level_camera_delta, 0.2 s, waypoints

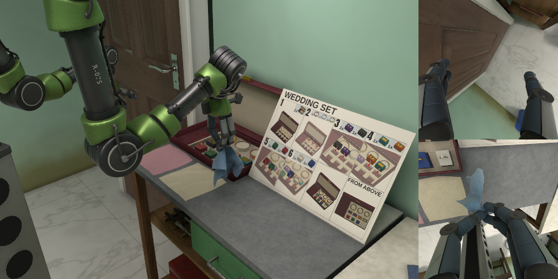R 19 531 954, 13 98 -17, 61 -21 -77, 0, tips 0 -11 143, 12 1 146, -12 -4 144. L -363 609 1396, 24 88 41, -44 48 -76, 126, tips 0 75 145, 12 -74 147, -12 -74 147. Camera 1514, -2 47 88, 100 4 0

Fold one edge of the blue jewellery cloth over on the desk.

R498498503500500500500t500511496i500490495m500495498 L500500500500500500500
